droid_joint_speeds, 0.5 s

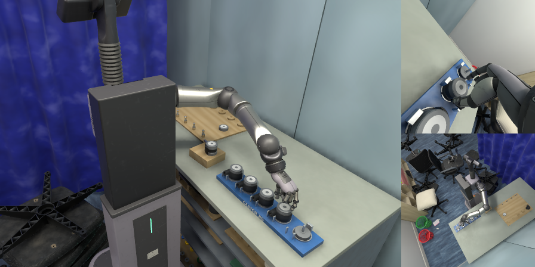R joints 96 111 -88 88 -73 47 155, -439 -358 86, -1 -1 -100, -100 2 1, 34, tips 13 8 105, 12 71 105, 5 38 53, -8 36 47. Torso joints 704. Base. Camera -845 316 763, 68 -52 -51, -59 -81 4

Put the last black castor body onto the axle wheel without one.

[-0.05, -0.72, 0.05, 0.67, 0.31, 0.15, -0.76, 0.44, 0.000, -0.007, 0.000, 0.002, 0.006, 0.000, 0.000, -0.002, 0.017, 0.000, -0.004, 0.013, 0.000, 0.000, 0.000, 0.000]
